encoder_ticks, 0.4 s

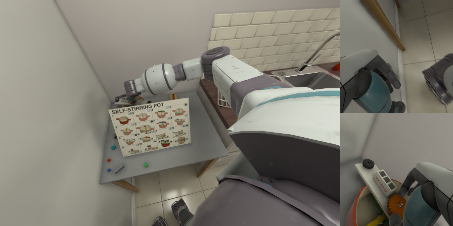R joints 85 41 -102 92 34 -60 86, 776 -190 888, 4 -2 -100, 98 -21 5, 25, tips 24 27 133, 25 89 135, 9 56 78. L joints -37 18 -9 114 2 -55 19, 79 221 561, -45 -1 -89, -89 0 45, 30, tips 21 -33 153, 30 -83 154, 6 -83 155. Torso joints 557. Base. Head -36 51. Camera 105 -44 1532, 51 -37 -78, -59 -81 0
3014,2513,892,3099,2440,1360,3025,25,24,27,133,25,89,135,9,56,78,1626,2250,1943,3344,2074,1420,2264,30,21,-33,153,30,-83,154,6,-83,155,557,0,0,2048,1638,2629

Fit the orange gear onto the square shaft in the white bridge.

3015,2514,893,3101,2439,1358,3025,27,24,26,133,25,90,135,9,56,78,1626,2250,1943,3345,2074,1420,2264,30,21,-33,153,30,-84,155,6,-83,155,557,0,0,2048,1639,2629
